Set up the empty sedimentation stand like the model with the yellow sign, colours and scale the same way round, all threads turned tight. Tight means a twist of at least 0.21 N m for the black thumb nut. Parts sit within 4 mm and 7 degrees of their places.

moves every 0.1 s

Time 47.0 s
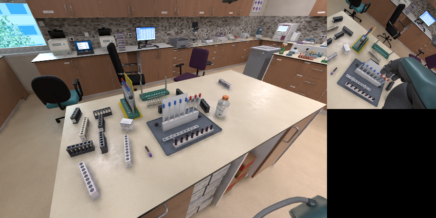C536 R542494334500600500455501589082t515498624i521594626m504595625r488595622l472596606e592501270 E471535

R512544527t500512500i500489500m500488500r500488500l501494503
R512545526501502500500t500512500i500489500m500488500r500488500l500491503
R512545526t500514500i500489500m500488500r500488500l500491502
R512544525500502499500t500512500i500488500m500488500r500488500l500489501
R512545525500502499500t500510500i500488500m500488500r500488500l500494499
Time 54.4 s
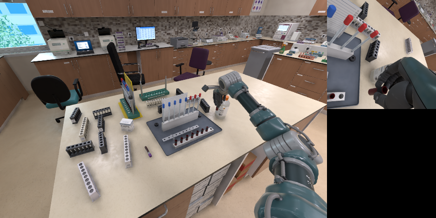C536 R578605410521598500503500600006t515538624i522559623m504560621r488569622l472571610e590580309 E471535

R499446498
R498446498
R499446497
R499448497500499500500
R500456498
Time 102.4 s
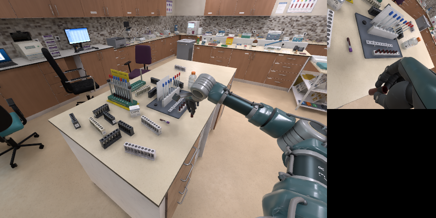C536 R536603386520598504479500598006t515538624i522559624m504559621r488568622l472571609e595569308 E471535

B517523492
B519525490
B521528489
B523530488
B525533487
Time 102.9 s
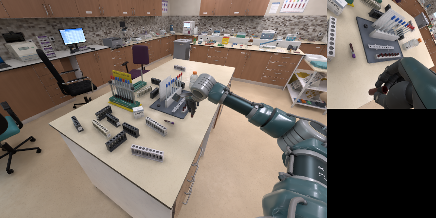C536 R536603386520598504479500598006t515538624i522559624m504559621r488568622l472571609e595569308 E471535

B527535486
B528538485
B530540485
B532542484
B534544483
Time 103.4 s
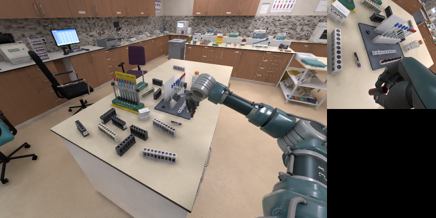C536 R536603386520598504479500598006t515538624i522559624m504559621r488568622l472571609e595569308 E471535

B535546482
B537548481
B538550480
B539551479
B540553479
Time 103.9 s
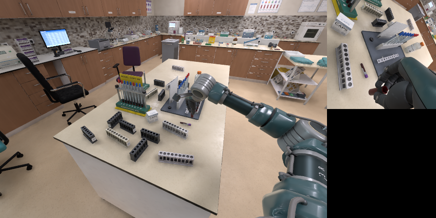C536 R536603386520598504479500598006t515538624i522559624m504559621r488568622l472571609e595569308 E471535

B542554479
B543556478
B544557478
B544558477
B545559477
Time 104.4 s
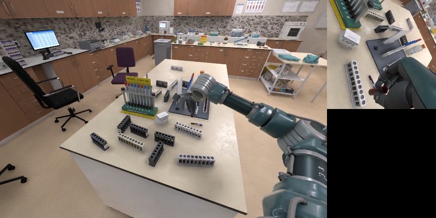C536 R536603386520598504479500598006t515538624i522559624m504559621r488568622l472571609e595569308 E471535

B546559477
B547560476
B547561476
B547561476
B547561476
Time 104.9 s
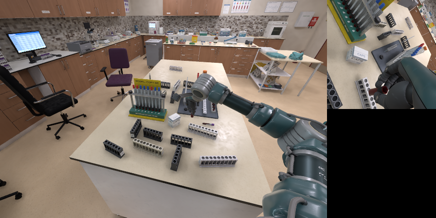C536 R536603386520598504479500598006t515538624i522559624m504559621r488568622l472571609e595569307 E471535

B548561475
B548562475
B547562476
B547561476
B547561476
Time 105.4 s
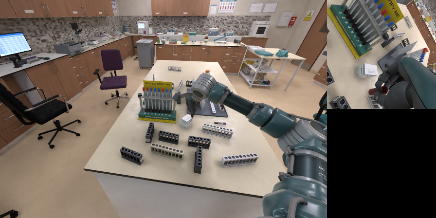C536 R536603386520598504479500598006t515538624i522559624m504559621r488568622l472571609e595569308 E471535

B547560476
B546560477
B545559477
B544558477
B544557477
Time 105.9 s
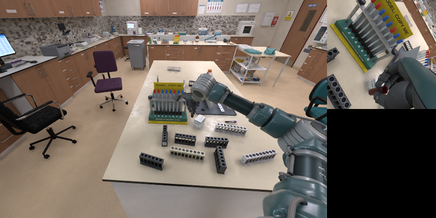C536 R536603386520598504479500598006t515538624i522559624m504559621r488568622l472571609e596569307 E471535

B543556478
B542554479
B540553479
B539551480
B538550480
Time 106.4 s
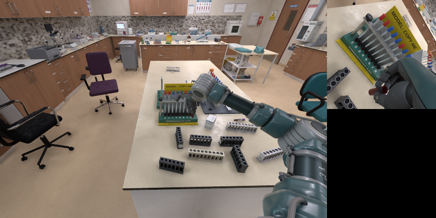C536 R536603386520598504479500598006t515538624i522559624m504559621r488568622l472571609e596569307 E471535

B537548481
B536547482
B534544483
B532542483
B530540484
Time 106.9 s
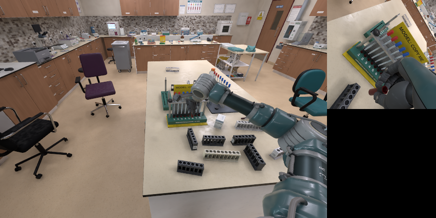C536 R536603386520598504479500598006t515538624i522559624m504559621r488568622l472571609e596569307 E471535

B529538485
B527536486
B525533487
B523531488
B521528489
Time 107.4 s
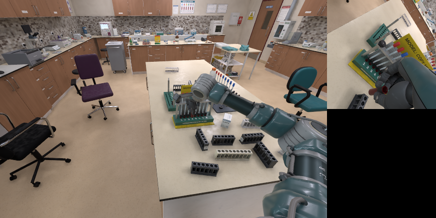C536 R536603386520598504479500598006t515538624i522559624m504559621r488568622l472571609e596569307 E471535

B519526490
B517523491
B515520492
B513517493
B511514495
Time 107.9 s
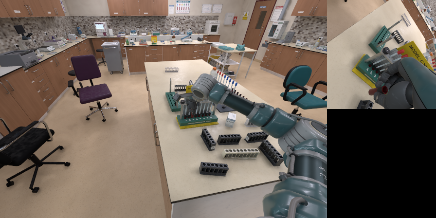C536 R537603386520598504479500598006t515538624i522559624m504559621r488568622l472571609e596569307 E471535

B509512496
B507509497
B504506497
hold
B502501499
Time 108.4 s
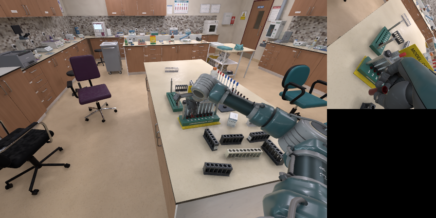C536 R537603386520598504479500598006t515538624i522559624m504559621r488568622l472571609e596569307 E471535

B506502498
B511504496
B517507494
B522509493
B528511491
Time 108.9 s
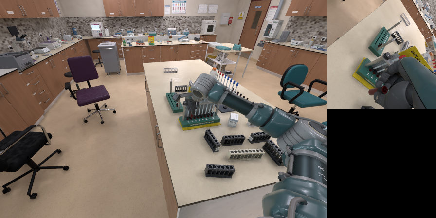C536 R536603386520598504479500598006t515538624i522559624m504559621r488568622l472571609e594569308 E471535

B532512489
B537513487
B540514486
B544516485
B547518484
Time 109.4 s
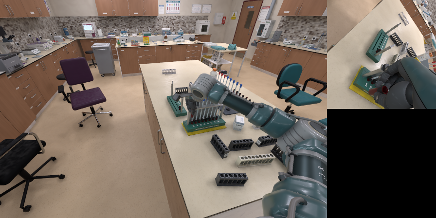C536 R536603386520598504479500598006t515538624i522559624m504559621r488568622l472571609e595569308 E471535

B551519483
B553519482
B554519481
B555520481
B557520480
